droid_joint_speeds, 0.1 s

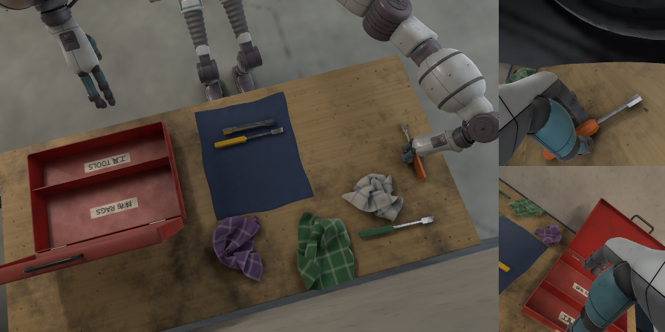R joints 55 103 19 126 -80 83 -140, 523 -399 1171, 0 0 -100, 100 0 0, 119, tips 21 -14 152, 30 130 154, 6 130 155. L joints 118 34 -68 25 107 -101 -103, 905 453 821, 1 0 -100, 12 99 1, 21, tips 22 -35 153, 30 -77 155, 6 -77 154. Torso joints 283. Base. Camera 1134 -157 2020, -29 6 -96, 31 95 -4

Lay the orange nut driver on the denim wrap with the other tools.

[-0.01, 0.01, 0.00, 0.00, 0.00, -0.01, 0.00, 0.00, 0.000, 0.000, 0.000, 0.000, 0.000, 0.000, 0.000, 0.000, 0.000, 0.00, -0.01, 0.00, -0.02, 0.00, 0.00, -0.01, 0.95, 0.001, 0.039, -0.003, 0.010, -0.031, 0.001, 0.000, -0.041, -0.008, 0.000, 0.000, 0.000, 0.00]
